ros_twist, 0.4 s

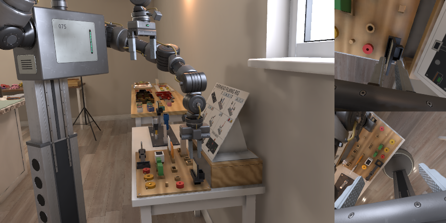R 456 28 508, 0 0 -100, 0 -100 0, 110. L 609 120 119, -1 0 -100, 77 64 0, 20. Base. Camera 1091 -810 512, -53 82 -20, 84 54 -4

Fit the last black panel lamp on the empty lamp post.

right_twist: {linear: {x: 0.000, y: 0.000, z: 0.000}, angular: {x: 0.00, y: 0.00, z: 0.00}}
right_gripper: {position: 0.110}
left_twist: {linear: {x: 0.003, y: 0.000, z: -0.049}, angular: {x: -0.01, y: -0.02, z: 0.00}}
left_gripper: {position: 0.020}
cmd_vel: {linear: {x: 0.000, y: 0.000}, angular: {z: 0.000}}
